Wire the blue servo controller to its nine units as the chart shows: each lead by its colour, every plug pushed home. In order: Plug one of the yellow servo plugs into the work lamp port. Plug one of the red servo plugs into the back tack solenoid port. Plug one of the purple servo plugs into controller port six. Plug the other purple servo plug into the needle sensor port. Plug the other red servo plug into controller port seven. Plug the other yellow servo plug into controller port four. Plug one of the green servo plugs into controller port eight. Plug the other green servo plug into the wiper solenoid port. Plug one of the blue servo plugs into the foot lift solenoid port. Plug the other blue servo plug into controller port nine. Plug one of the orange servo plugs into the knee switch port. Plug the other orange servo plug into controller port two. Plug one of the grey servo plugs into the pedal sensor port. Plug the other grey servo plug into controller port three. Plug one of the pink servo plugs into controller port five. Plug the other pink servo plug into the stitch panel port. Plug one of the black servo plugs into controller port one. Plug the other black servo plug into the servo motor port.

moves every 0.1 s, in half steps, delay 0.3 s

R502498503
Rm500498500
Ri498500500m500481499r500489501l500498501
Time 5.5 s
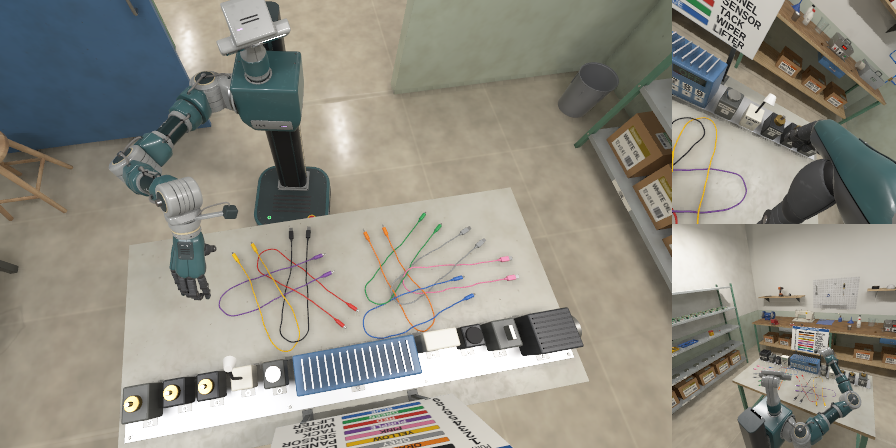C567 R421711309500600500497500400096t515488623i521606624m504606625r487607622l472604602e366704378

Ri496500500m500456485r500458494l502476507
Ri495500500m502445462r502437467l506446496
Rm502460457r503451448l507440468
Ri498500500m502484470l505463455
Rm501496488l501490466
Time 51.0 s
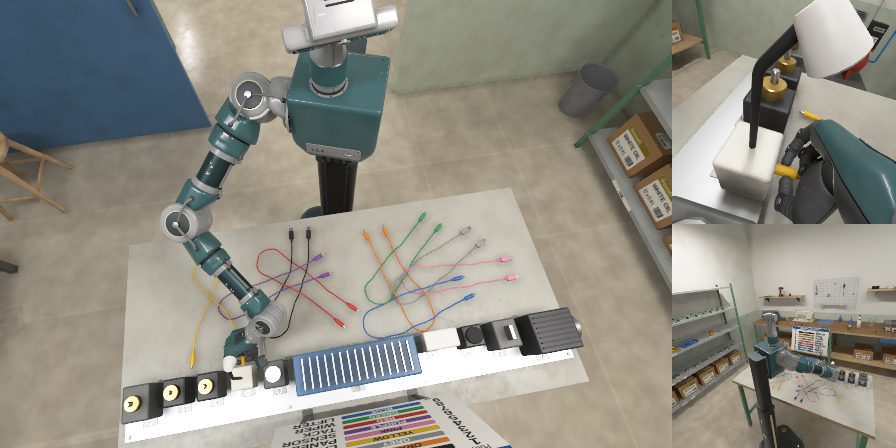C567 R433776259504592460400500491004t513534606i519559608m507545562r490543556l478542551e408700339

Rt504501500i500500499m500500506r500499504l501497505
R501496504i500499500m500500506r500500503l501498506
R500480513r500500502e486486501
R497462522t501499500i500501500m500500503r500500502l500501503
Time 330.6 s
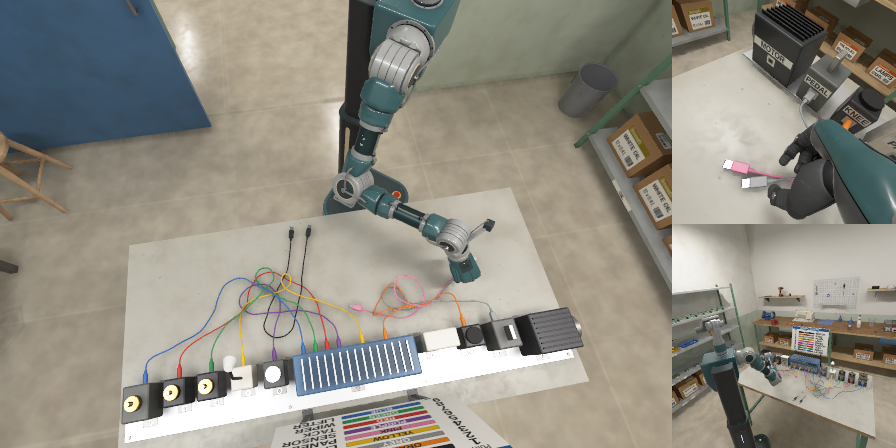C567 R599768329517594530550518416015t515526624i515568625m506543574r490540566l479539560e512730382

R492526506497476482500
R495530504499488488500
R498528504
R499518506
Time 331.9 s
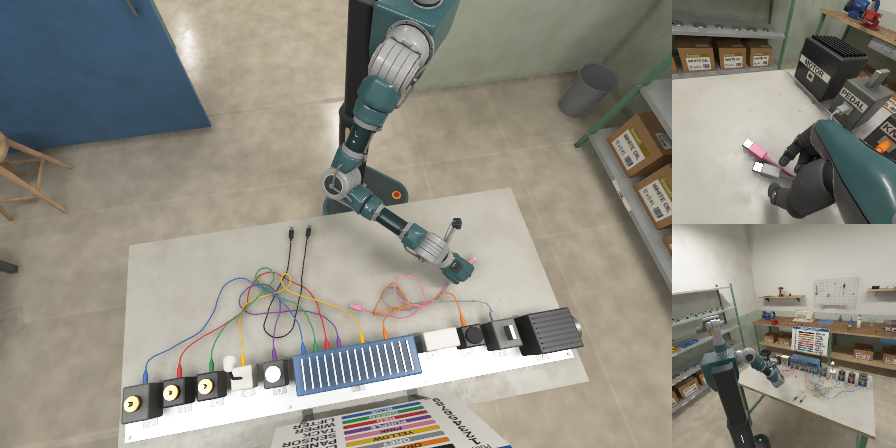C567 R599776333523593528578500437011t515528624i515565625m506543574r490540566l479539559e503728384

R514518522t501508498i501492498m500500498r500500497l500500498
R506518511t501513497i502487496m500500497l501500497
R498514501t499496502i499505502m500500501r500500501l500500501
R497508492r500500502l500500502
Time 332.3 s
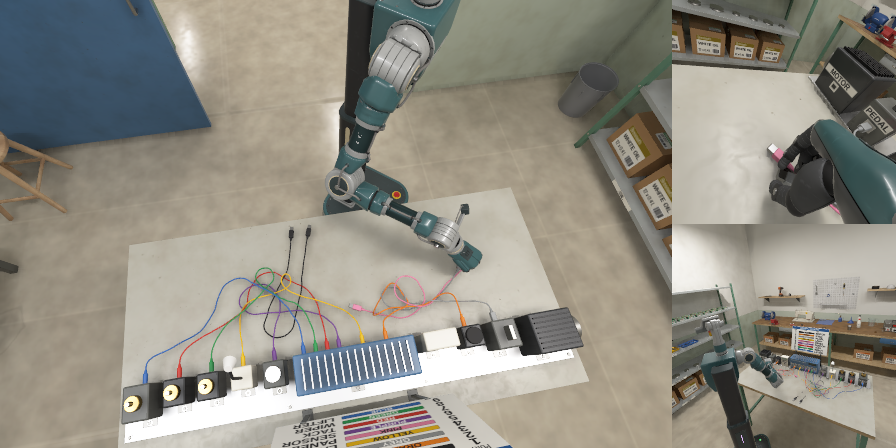C567 R605778341512598519584500445007t515531623i516562625m506543574r490540566l479539560e507730385

R496504488t499491502
R495502486r500500501
R494500489t500498500i500502500
R494500492
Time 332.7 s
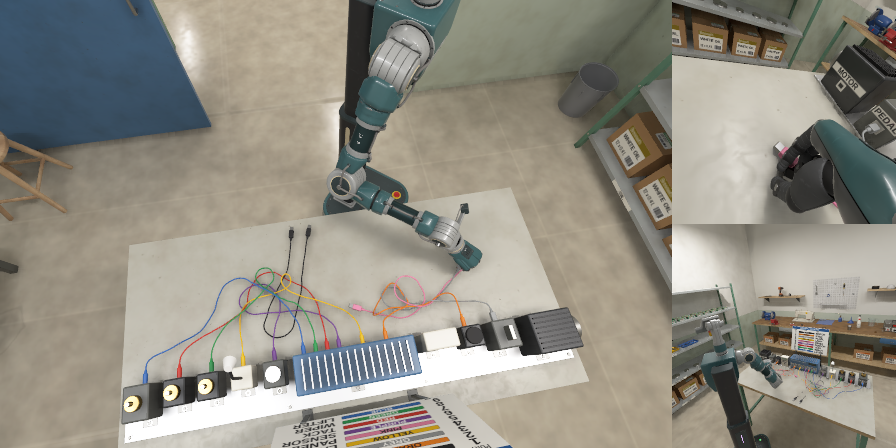C567 R605781341511598518584500446004t515533624i516561625m506543574r490540565l479539559e507731385

R498500497
Rt499499500
Ri499501500
Rt499502500i500497500
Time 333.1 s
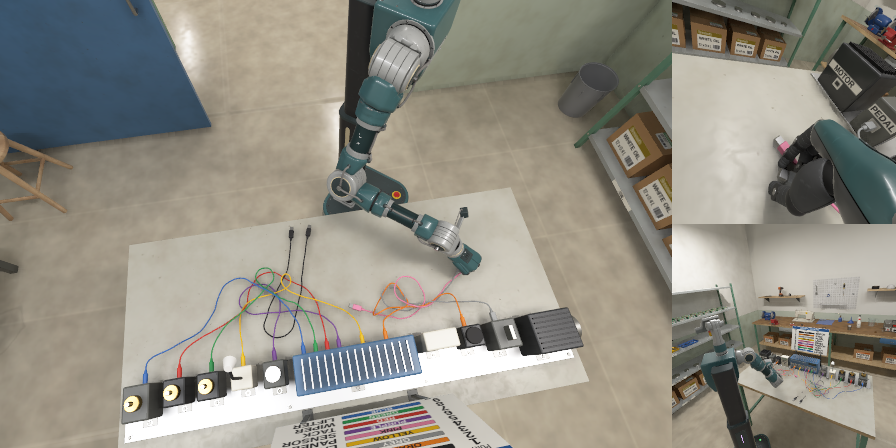C567 R605781339511598518584500446009t516530624i516564626m506544574r490540566l479539559e507730384

Rt499505500i500495500
Ri500494500
Rt500505500i501494500
Rt500505500i501494500
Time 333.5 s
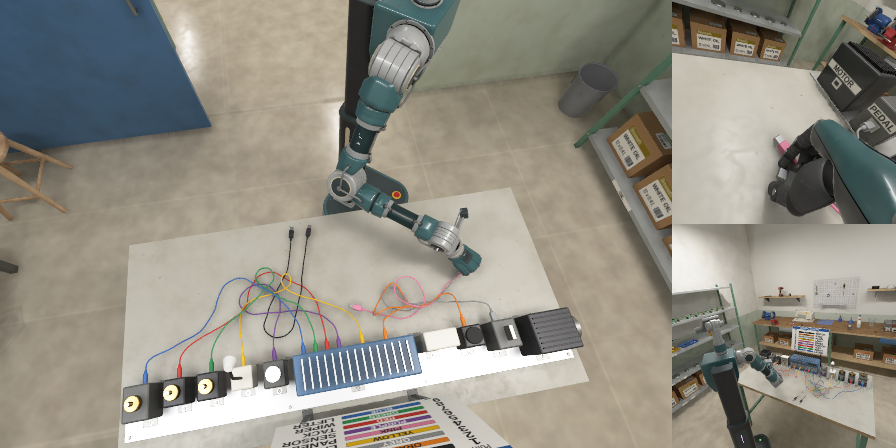C567 R605781338511598518584500446009t516530624i515563626m506544574r490540566l479539559e507730384

Rt500505500i501494500
Rt500505498i501494498
Rt501513495i502488494m500500497r500501498l500500498
Rt501520492i503481491r500500497l501500497
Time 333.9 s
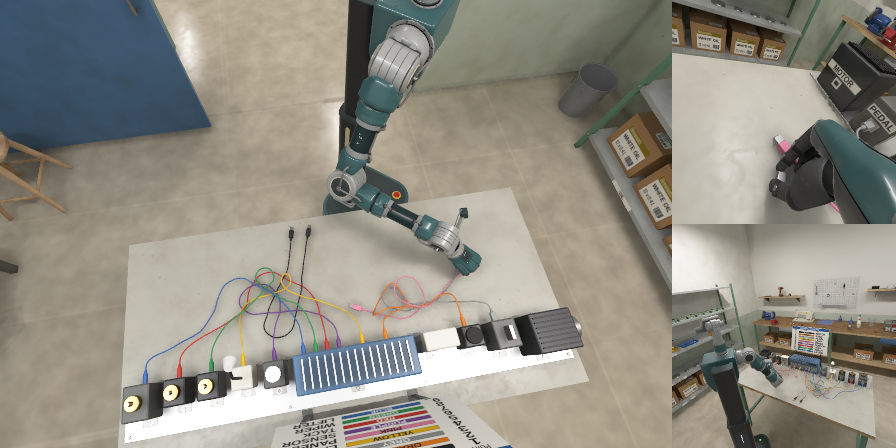C567 R604781338511598518584500446003t516533625i516557626m506544574r490540566l479539559e507730383

Rt501521492m500500497r500500497
R498500504m500500497r500500497l501501497
R493498508t502519493m500500497r500500497
R487496512m500500497r500500497l500500498
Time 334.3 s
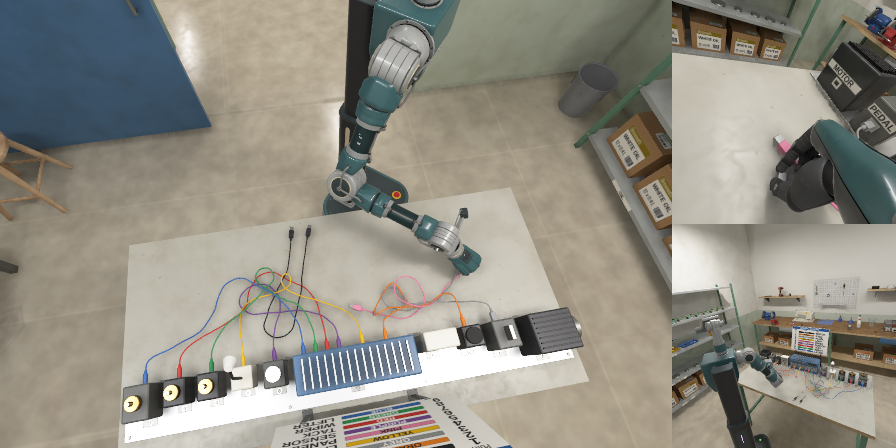C567 R604781338511598518584500446000t515534624i516555625m506544572r490540564l479539557e507730383

R477496519m500500497r500500497l500500498
R471496524
R473498520m500500497r500501497l500501498
R480500517t502514495i502485494r500501499
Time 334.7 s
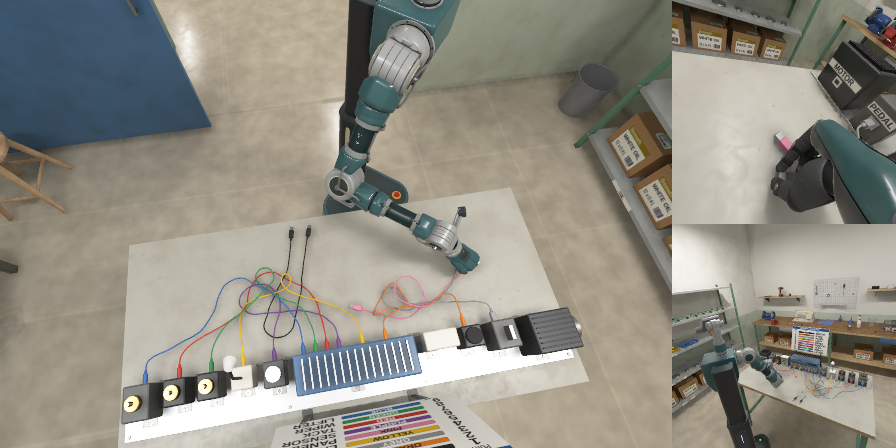C567 R603781340511598518584500446000t515535624i516556625m506544568r490540560l479540554e506730384

R490500510t501505499i501495499m500500501r500500501l500500501
Rt500499500i500501500
Rt500499500i500501500
Rt500498500i500501500
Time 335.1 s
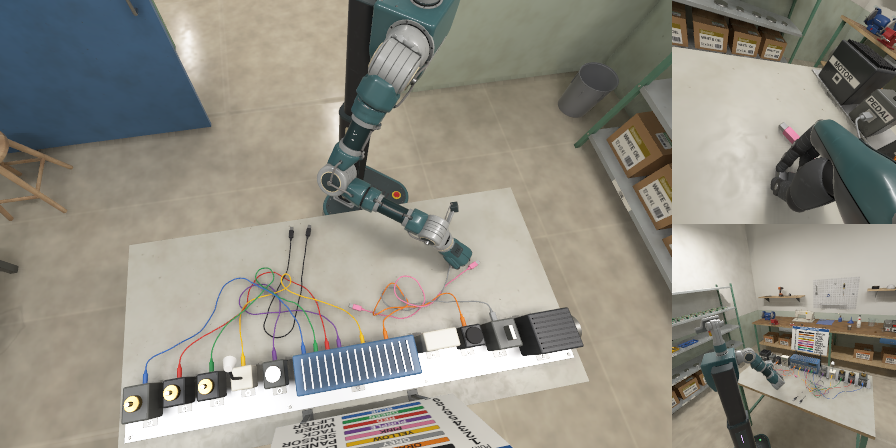C567 R598781343511598518584500446000t515535624i516556625m506544565r490541558l479541552e500729387

Rt501498500i500502500
Rt500494500i499507500m500500501r500500501l500499501
Rt500495500m500499503r500500503l500500502
Rt500498500m500499504r500500504l500500502
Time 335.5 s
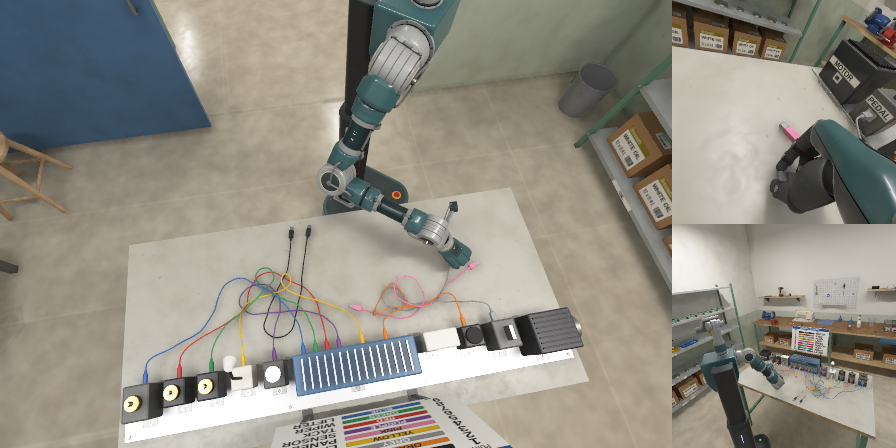C567 R598781343511598518584500446004t514532624i516558626m506544567r490540559l478540554e500729388

Rm500499504l500500502
R498496501t501499500i500502499m500500502r499500503
R494482495503500498500t500498500i500503499m500500502l500500502
R485468486508500494500m500501502r500500502
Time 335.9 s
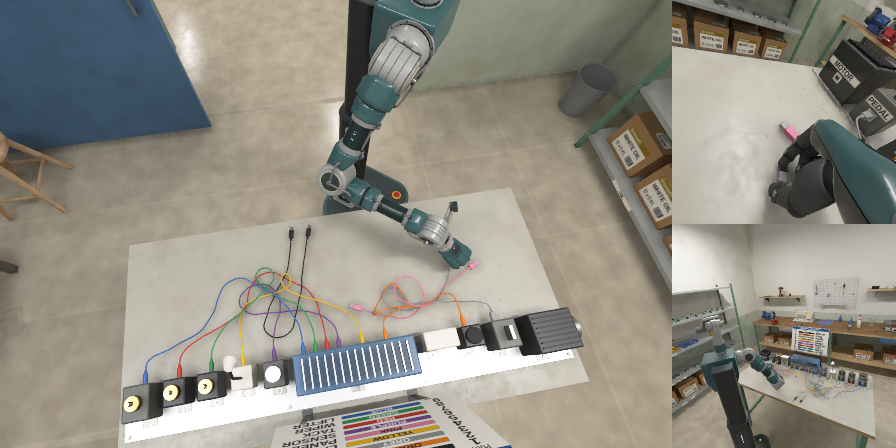C567 R598781343511598518584500446011t515528624i515565626m507543571r491540563l478540556e500729387

R474472472516500488500l500500502
R464484462522500486500
R468496464520500487500
R479500475513500490500l501499501
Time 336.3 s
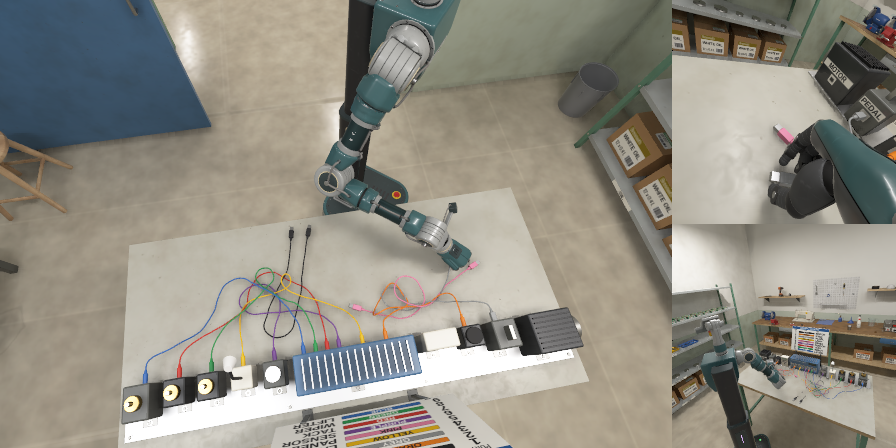C567 R596777341514597522584500446014t515527624i515567625m507543574r490540565l478540558e498727386

R490500490506500495500
hold
hold
R500500503
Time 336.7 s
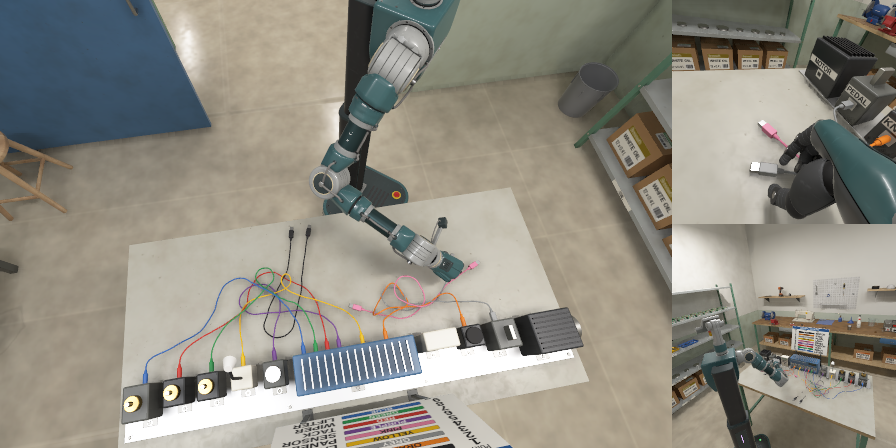C567 R590776335522592533584500446015t515527624i515568625m507544574r490540566l479539559e495723381

R502500503500498500500
R508504504500484500500
R516508505500472500500
R521510505500464500500
R522512506502466499500
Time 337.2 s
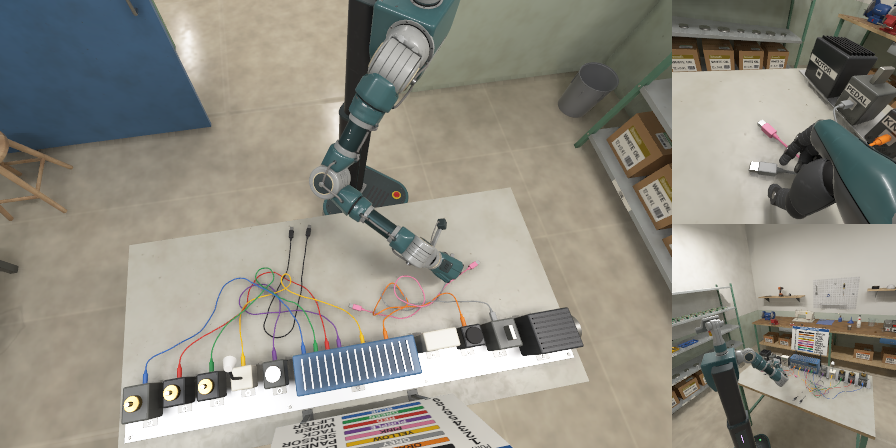C567 R590776335521591534585500447015t515526624i515568625m507544574r490540566l479539560e495723381

R514512505500478500500
R505514504
R498514504
R498512501
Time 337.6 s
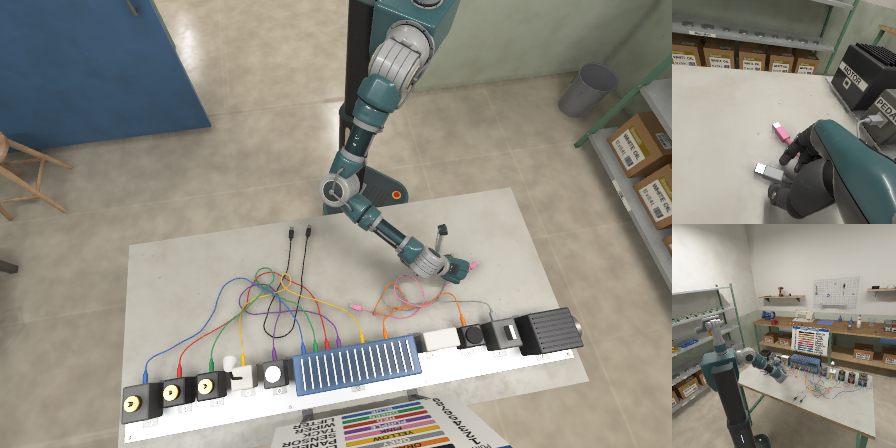C567 R594779336513591539595500468015t515526624i515568625m507544574r490540566l479539560e502722375

R500506503
R500506503
Rt499502500i500499500
Rt499504500i500497500
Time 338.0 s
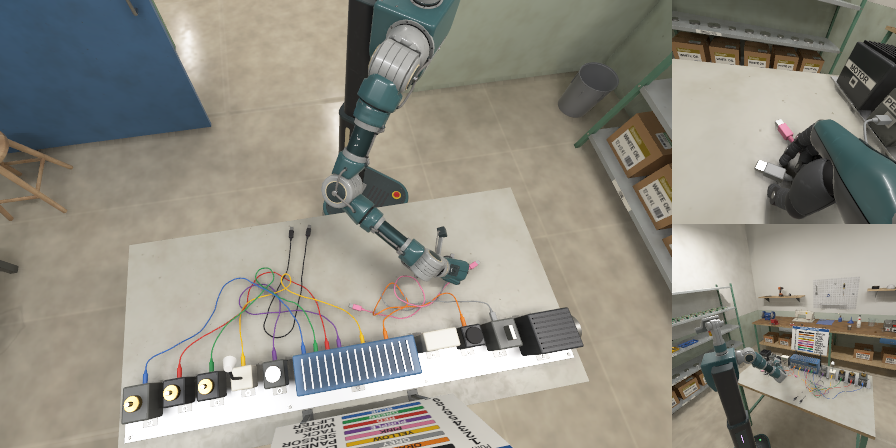C567 R594781336512591539595500470015t516526624i515568625m507544574r490540566l479539560e504723374

hold
Rt499504500i500497500
Rt499505500i500497501
Ri500497501
Rt498506500i500495500
Rt498506500i500493500
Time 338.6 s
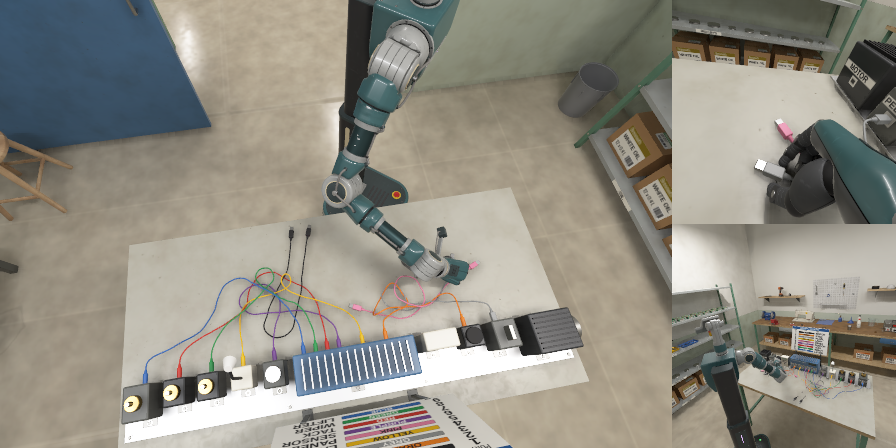C567 R594781335512591539595501470012t516527625i515565625m507544574r490540566l479539560e504723374

Rt499506500i501493500
Rt498503499i500498499
Rt499510497i501491497m500500499r500500499l500500499
Rt500517494i503484494m500500497r500500497l500500497
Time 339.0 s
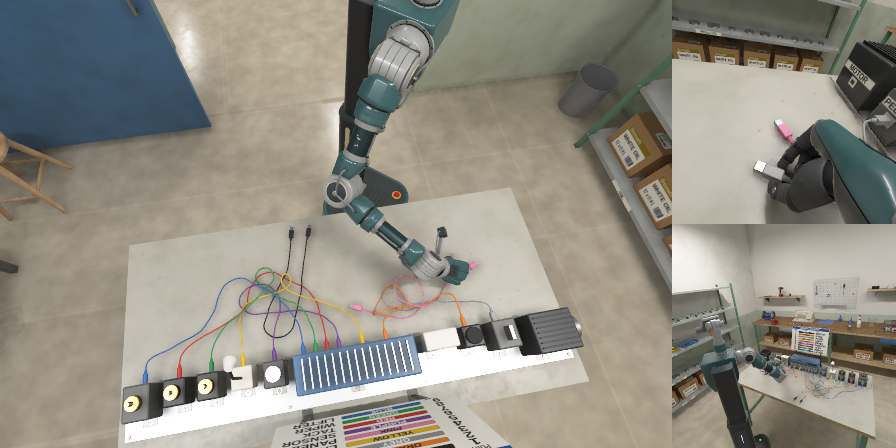C567 R594781335512591539595500470006t517531625i515560626m507544574r490540566l479539560e504723374

Rt501523492i504480492l501500497
Rm500500497r500500497
Ri502480492m500500497r500500497l501501497
Rm500500497
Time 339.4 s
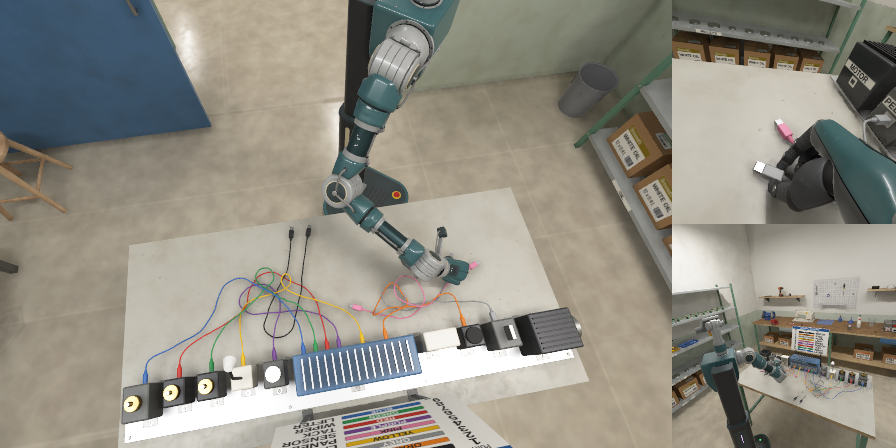C567 R594781335512591539595500470004t517532625i516558626m507544573r490540565l479539558e504723374

Rm500500497r500500497l500500498
Rm500500497r500500497l500500498
R501500504
R501490504m500500497r500501498l500501498
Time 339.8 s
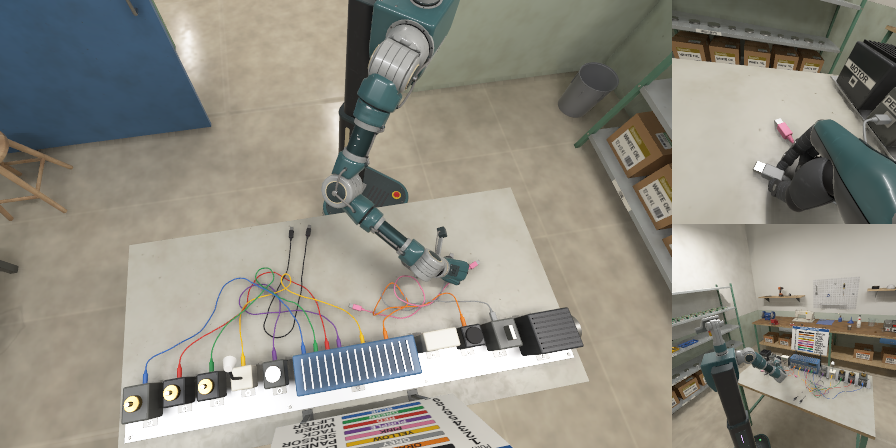C567 R594781335512591539595500470003t517533625i516558626m507544569r490540561l479540555e504723374

R501474504500504497500
R497458502500510497500t501516495i503486495m500500497r499501499
R490460503500520500500t501511497i502491497m500501498r499501499l500501499
R484468502500530500500
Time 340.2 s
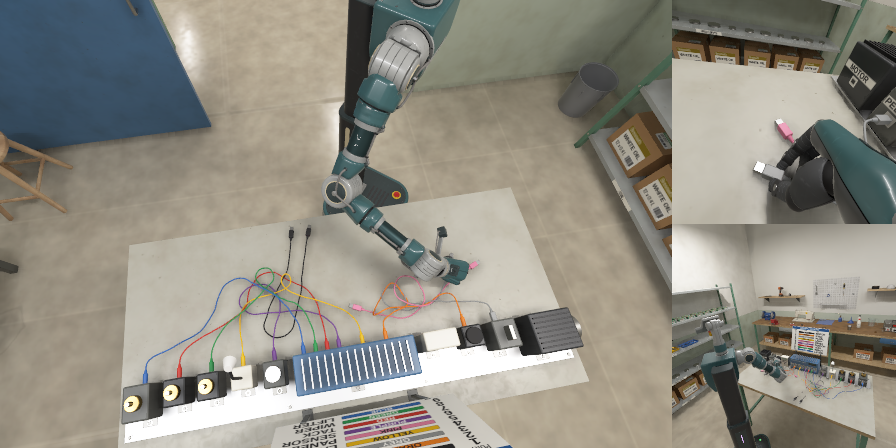C567 R594781336512591539595501470003t516533625i516558626m507544566r491540558l479540552e504723374

R482478503502536499500r500501499l500501499
R481482502502540499500r500502499
R481486502502540499500
R481486502502540499500
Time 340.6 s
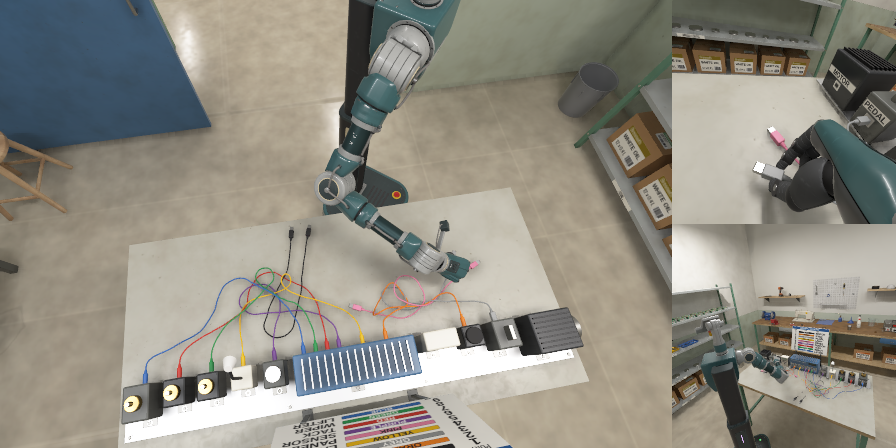C567 R593773335518591537590500457004t516533625i516559626m507545563r490541557l478541551e498721376

R482488503502538499500
R482488503502538499500
R482488503502540499500i501489496e502530563
R482490503500540500500
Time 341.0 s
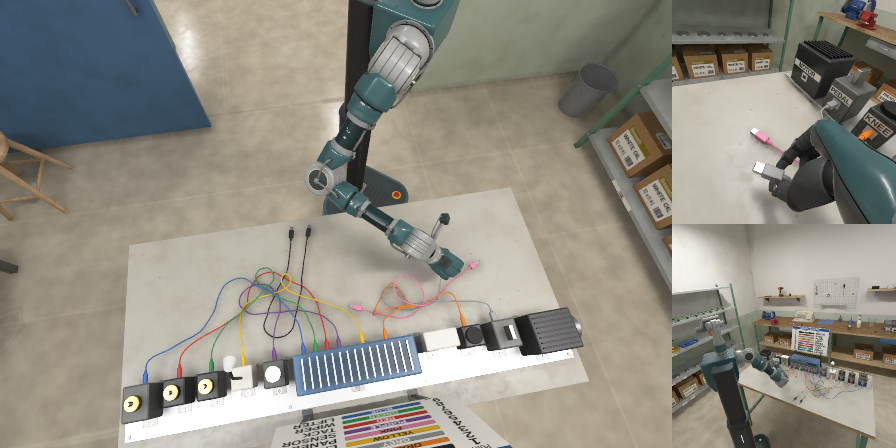C567 R589770335528591532575500433004t516533625i516559626m507545563r490543556l478542551e491722384

R484490505500540500500t502512496
R485490504502538499500t502514496i502487496
R484490502500538497500t502516495i502485495
R482492503499540498500t502513496i502486495
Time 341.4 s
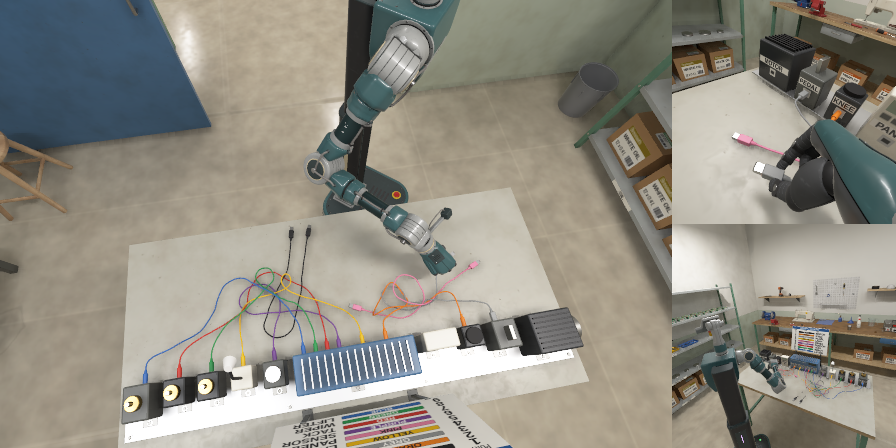C567 R586768335537590523553500415004t516533625i516559626m507545563r490543556l478542551e491728397

R482492503500540500500t502511497i502488496
R484492505500540500500t502513496i502486495e530518547
R484490502500538500500t502515495i503484494e511508529
R481492502500538497500t502517494i503482493e500500517
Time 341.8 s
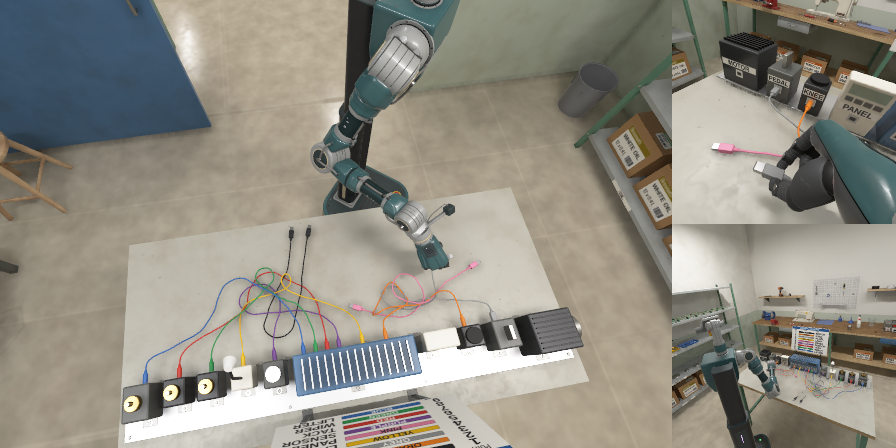C567 R583766334544589512527500404004t516534625i516559626m507545563r490543556l478542551e496734410

R481492502500540497500t501511497i502489496e497498512
R482492503499540498500t501510497e499498508
R481492502499540498500e500500503
R481494502500538497500e498500497
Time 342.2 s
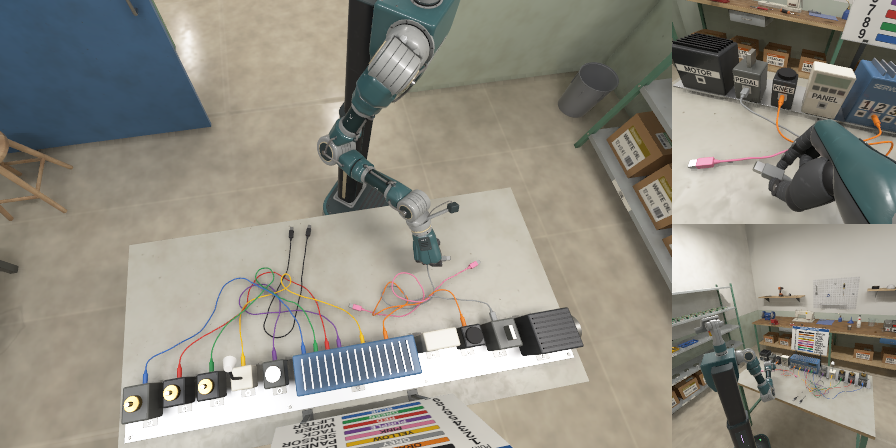C567 R579764334546589500499500400004t517533625i516559626m507545563r490543556l478542551e500736418

R480494500500538497500i501489497e498500491
R480494500499540498500e498498487
R477492499499540498500e504500489
R477494499499540498500e508502491
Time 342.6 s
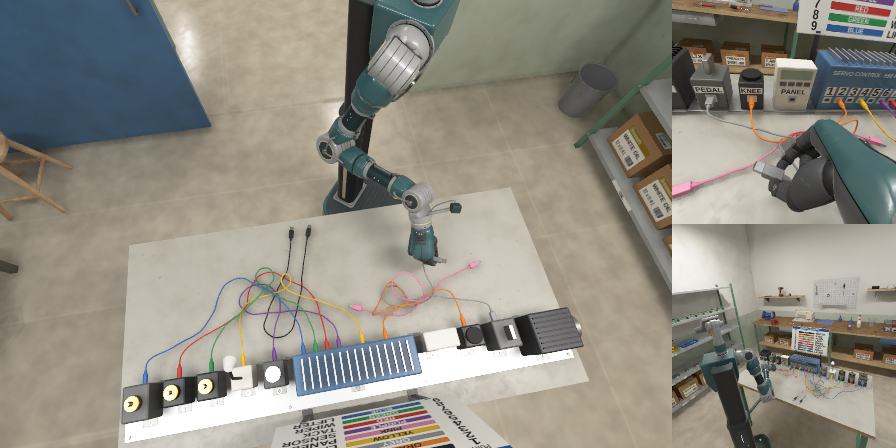C567 R575762333546588486471500404004t517533625i516559626m507545563r490543556l478542551e499736420

R476496498499540498500e511506492
R476496498498538497500e510504487
R475496496498538497500e512506486
R473496497497540500500e521508492
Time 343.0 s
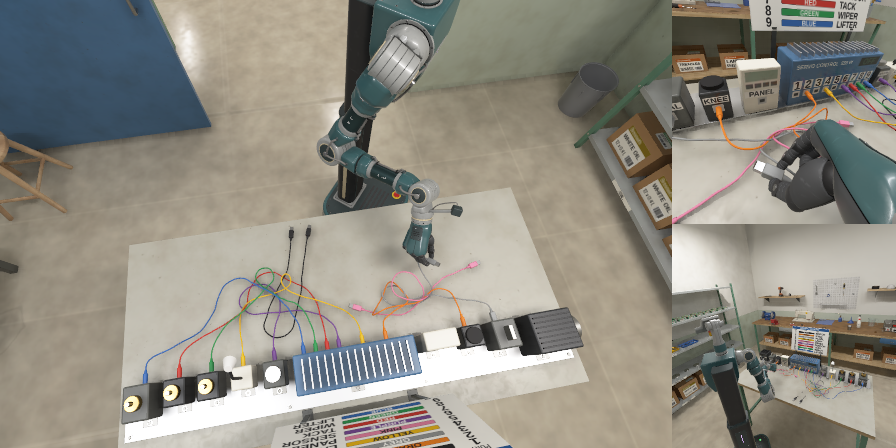C567 R570761332541587473445500417004t517533625i516559626m507545563r490543556l478542551e500736418

R473496497497540500500e518506484
R473496497497540500500e518504484
R471496494496540498500e527508493
R472496496496540498500e538512501
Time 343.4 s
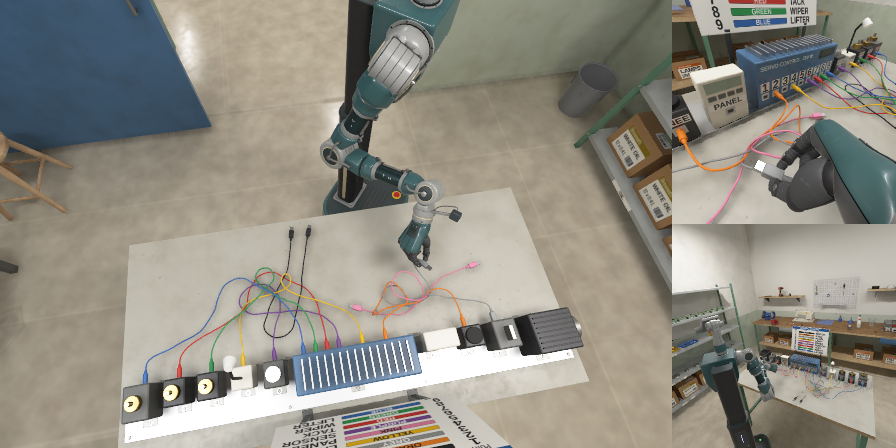C567 R564760331533586460424500435004t517533625i516559626m507545563r490543556l478542551e503737416

R472498496497538500500e541514502
R474498495497538500500e540512497
R472498493496540498500
R471498494496540498500
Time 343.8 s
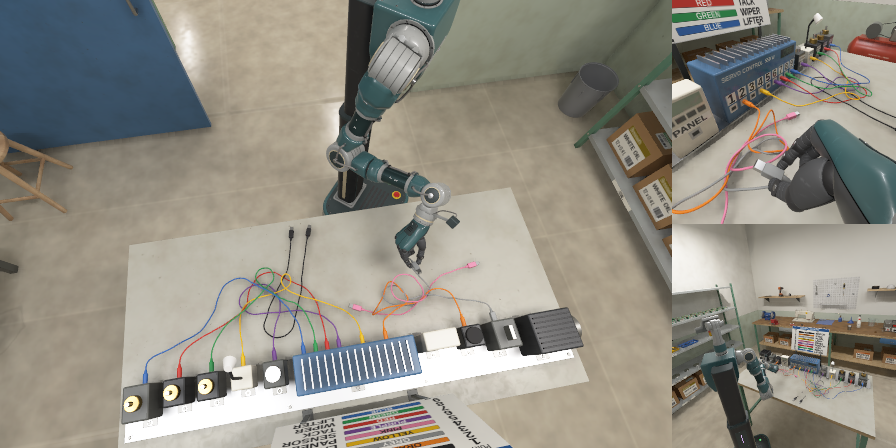C567 R558760329522584450408500460004t517533625i516559626m507545563r490543556l478542551e508739415

R471498494496540501500
R471496494496540501500
R472496493496540501500
R472498493496538501500
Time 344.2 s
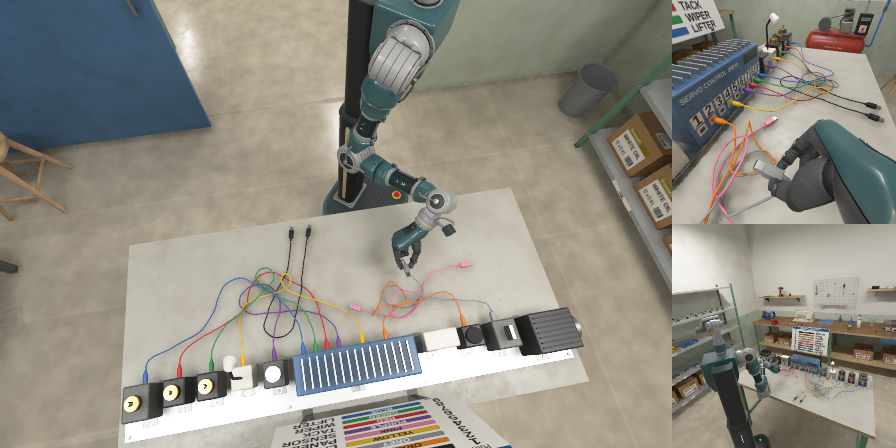C567 R552759327508582444401500487004t517533625i516559626m507545563r490543556l478542551e517741415

R472498493496538501500
R472498493497536502500
R478496494497532502500
R482496496498526501500
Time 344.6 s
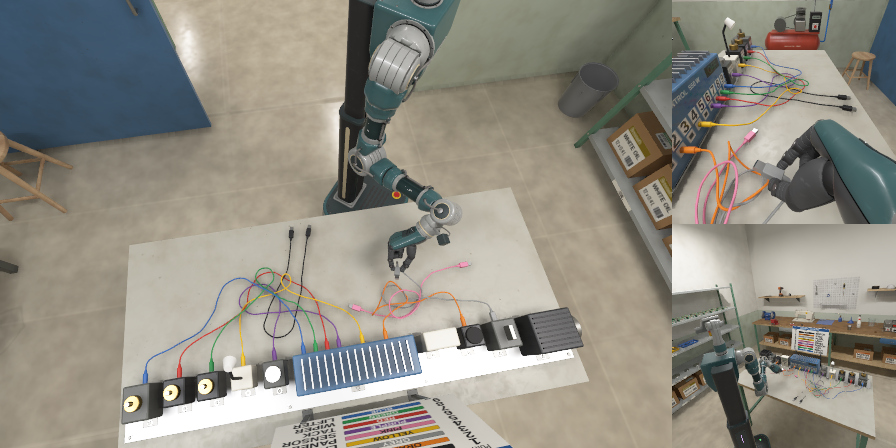C567 R545759325491581442401500515004t517533625i516559626m507545563r490543556l478542551e526742412

R486498498498518501500
R489500498498512501500e518500497
hold
R500498503
